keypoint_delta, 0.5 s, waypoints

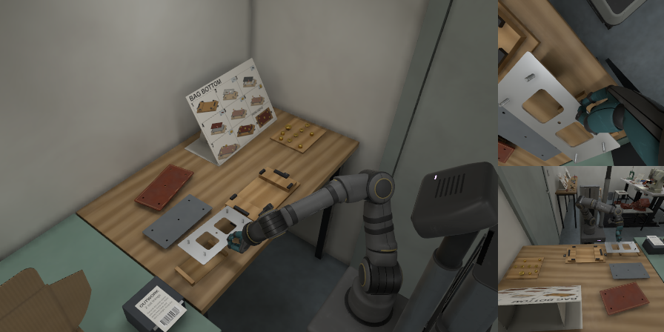R -62 918 750, -80 25 54, 11 95 -28, 0, tips 19 57 91, 20 65 106, 5 29 66. Base. Camera 1006, 1 65 76, 100 -1 0

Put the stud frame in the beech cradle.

R620496674499499500498499500t501509491i499486498m500500500
